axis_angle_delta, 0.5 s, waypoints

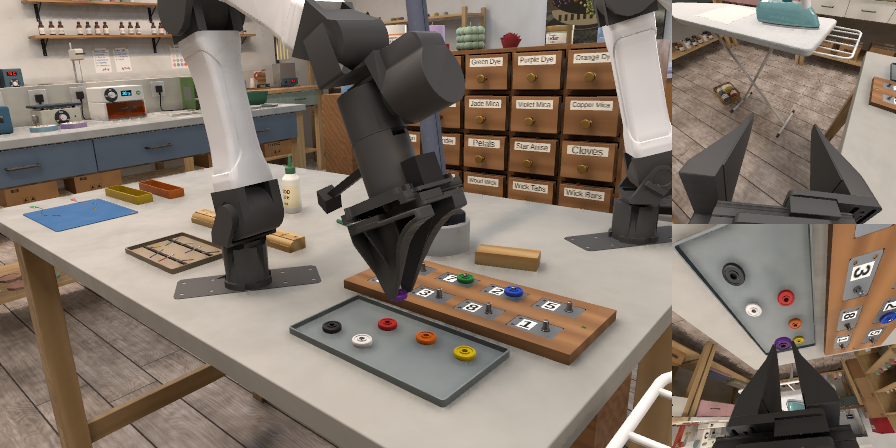R 279 -146 66, 36 21 -91, -51 86 0, 21. L 273 360 114, 82 -39 -41, -50 -85 -19, 75. Camera 783 -287 290, -95 15 -29, 17 98 -5

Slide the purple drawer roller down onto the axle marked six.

right position: -9.9 2.4 -0.4; rotation: 0.13 0.05 0.99 10.3; gripper: 1.1
left position: 0.0 0.0 0.0
